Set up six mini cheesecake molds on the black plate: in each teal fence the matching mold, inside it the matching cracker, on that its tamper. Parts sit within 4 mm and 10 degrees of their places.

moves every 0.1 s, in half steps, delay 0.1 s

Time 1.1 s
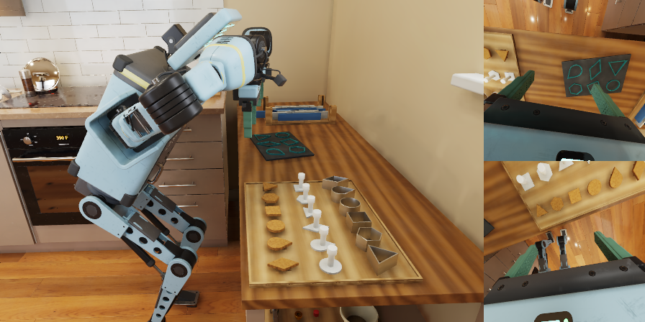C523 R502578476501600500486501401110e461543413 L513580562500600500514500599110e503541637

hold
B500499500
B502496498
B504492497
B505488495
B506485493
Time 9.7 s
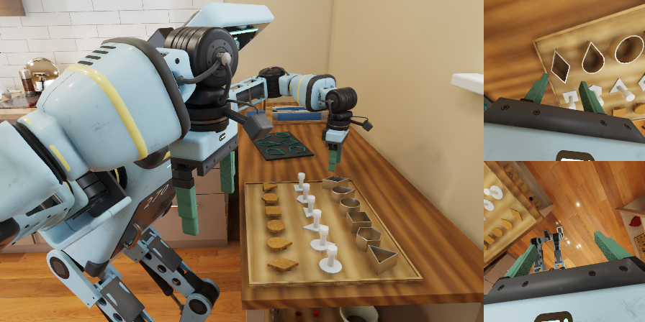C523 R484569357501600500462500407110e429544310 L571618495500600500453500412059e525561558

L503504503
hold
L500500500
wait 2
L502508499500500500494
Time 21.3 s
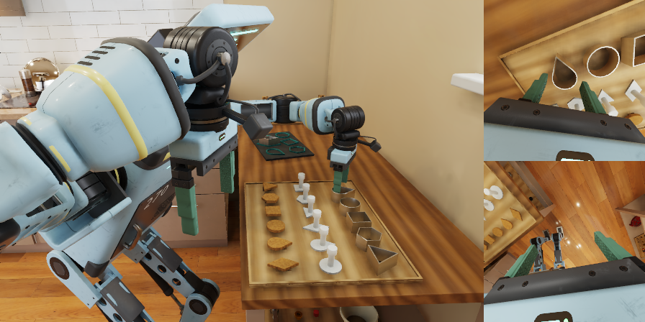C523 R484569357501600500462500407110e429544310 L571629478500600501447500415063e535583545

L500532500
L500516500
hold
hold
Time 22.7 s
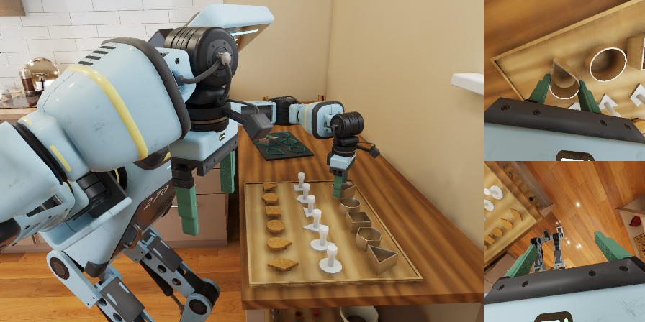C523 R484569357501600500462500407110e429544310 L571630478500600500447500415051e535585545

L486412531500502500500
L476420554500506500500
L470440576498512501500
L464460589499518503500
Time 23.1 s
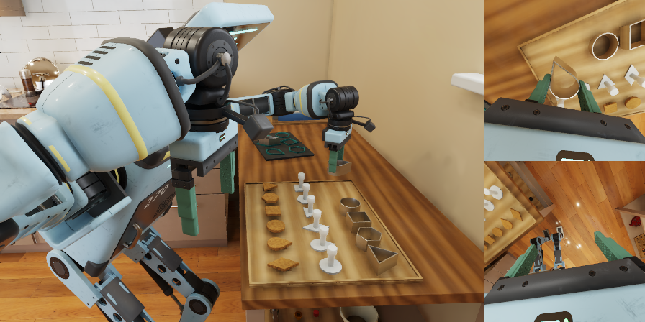C523 R484569357501600500462500407110e429544310 L567613486501600500444500417051e532578551

L459478598501520502500
L457490599502522499500
L457496599501524502500
L458498600501524502500
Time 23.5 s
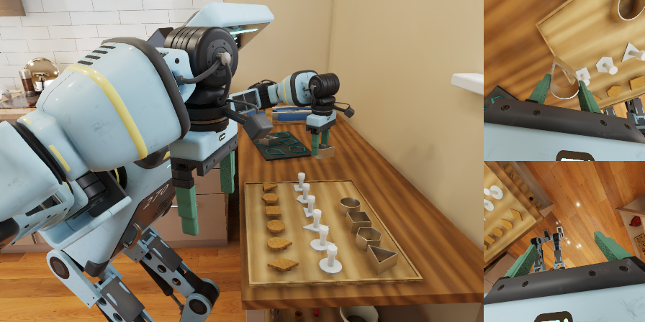C523 R484569357501600500462501407110e429544310 L558608508501600500432500427051e518575567

L458500600501524502500
L458500600500524500500
L458500600500522500500
L458500600500522500500e402492534
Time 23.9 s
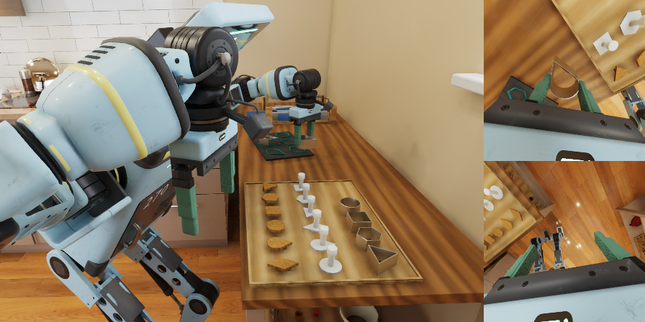C523 R484569357501600500462501407110e429544310 L549608529500600500420500441051e497572580

L460500600501524502500
L460500600501524502500
L458500600503522501500
L458504600502522499500
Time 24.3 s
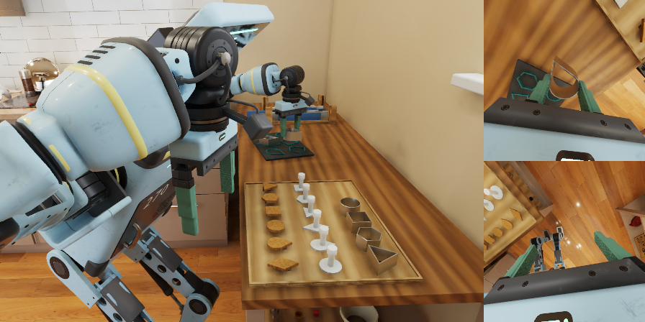C523 R484569357501600500462501407110e429544310 L540609551500600500411500455051e476570586

L457512599500518500500e422504503
L458522596500512500500
L463536586500508500500
L470542572503504501500
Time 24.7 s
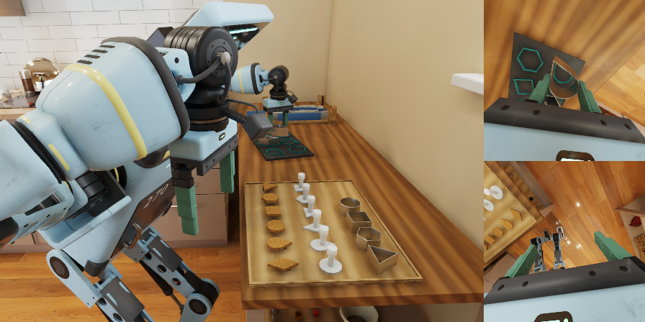C523 R484569357501600500462500407110e429544310 L531612572500600499406500466051e458570587

L480534549
L489524526
L495516510
L499510503
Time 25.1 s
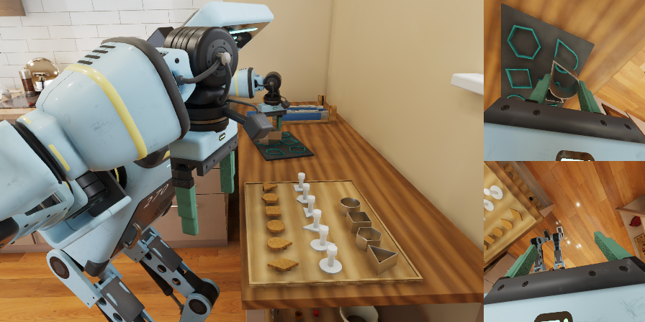C523 R484569357501600500462500407110e429544310 L528619581500600500406500467051e451570586

L500506500
hold
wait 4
L500502500
hold
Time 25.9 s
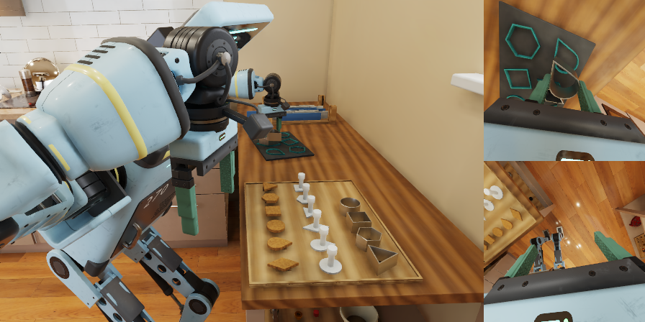C523 R484569357501600500462500407110e429544310 L528620581500600500406500467051e450570586

L500500500
hold
L501500497
L503510490e504508500
L505524485e503512501
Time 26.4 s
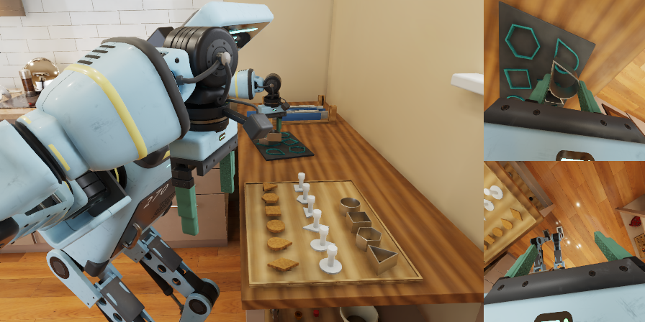C523 R484569357501600500462500407110e429544310 L528621581500600500406500467051e451570586

L508538482
L506548483
L504546488
L500538496
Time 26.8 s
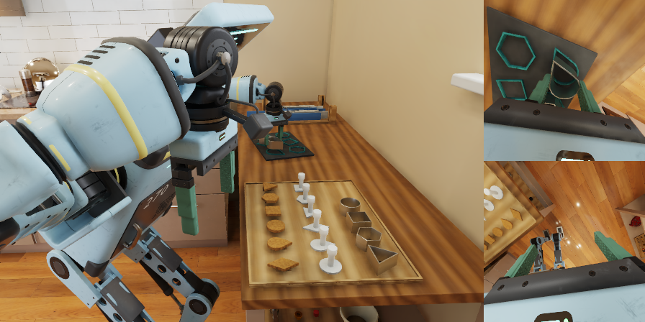C523 R484569357501600500462500407110e429544310 L529629577500600500406500467051e452571586

L499526498
L500516500
L500508500
hold
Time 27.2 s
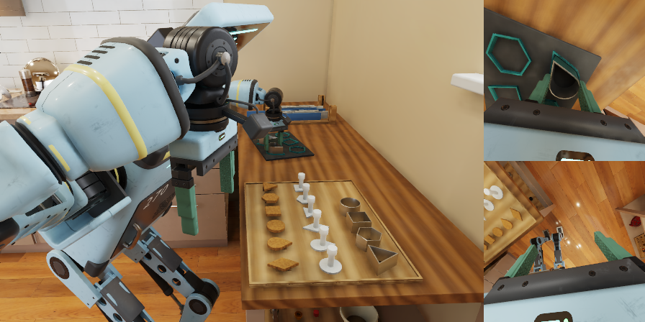C523 R484569357501600500462500407110e429544310 L529634577500600500406501467051e453571586

hold
L501500502500500500500
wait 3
L500502500500500500510
L500502500500500500509
hold
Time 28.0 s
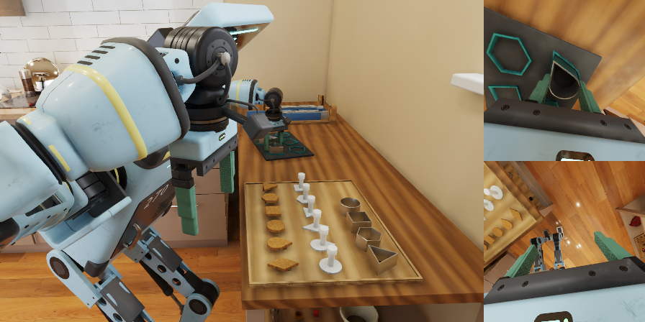C523 R484569357501600500462500407110e429544310 L529634577501600500406501467060e452571586

hold
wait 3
L500488500
L499474498
L503450490
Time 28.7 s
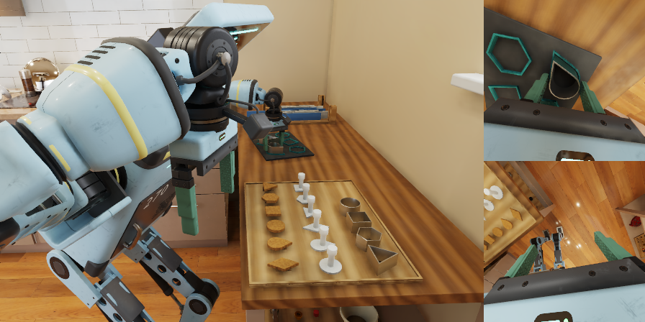C523 R484569357501600500462500407110e429544310 L529633577501600500406501467060e452571586

L507428480e509496501
L517424457499498503500e529500504
L527434431499498503515e549498504
L533454414500500500500e559498503
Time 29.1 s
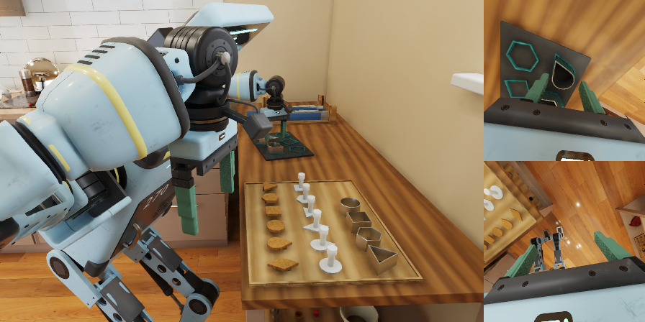C523 R484569357501600500462500407110e429544310 L531620572500600500406500466060e455570586

L535472404e569500501
L537488402e580502496
L538496401e589504491
L538500399e590512488
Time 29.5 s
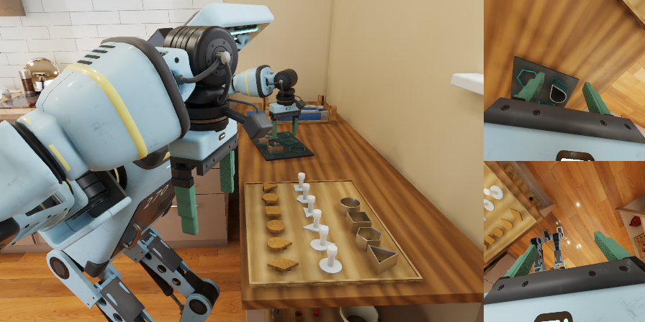C523 R484569357501600500462500407110e429544310 L538612552500600501406500466075e470570586

L540500398
L538500399
L537502397
L538500399
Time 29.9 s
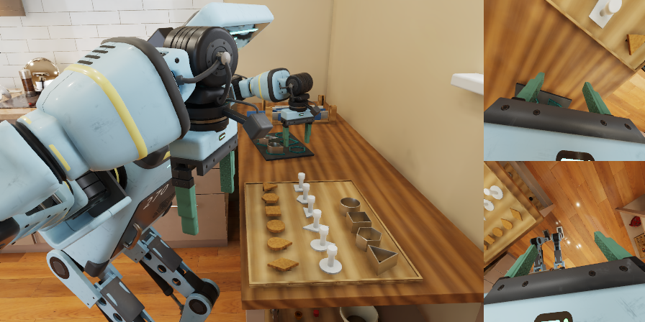C523 R484569357501600500462500407110e429544310 L546612531500600501406500466075e491572582

L538500401
L538500399
L538500399
L537502402
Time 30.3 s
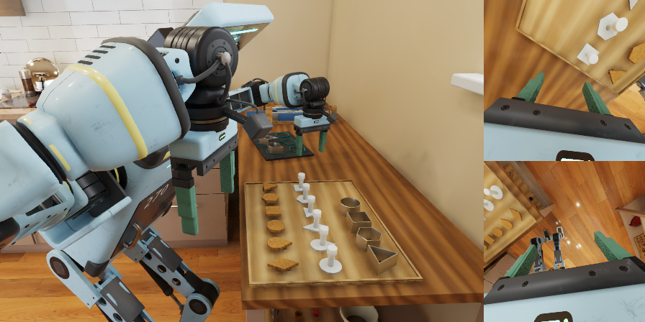C523 R484569357501600500462500407110e429544310 L554612509500600501406500466075e512575571

L538502399e576502425
L536502400
L538502399
L537510402
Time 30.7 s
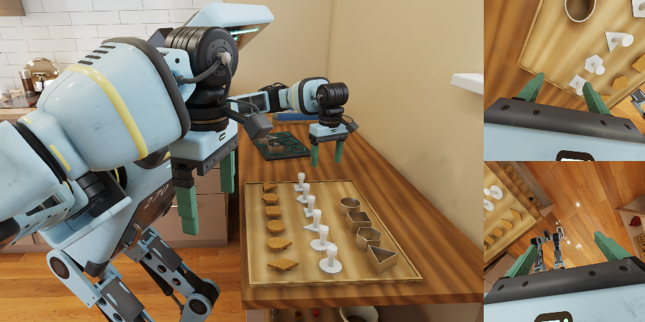C523 R484569357501600500462500407110e429544310 L562612487499600501406500466075e529576554

L535518404
L533528414
L527534427
L520530451
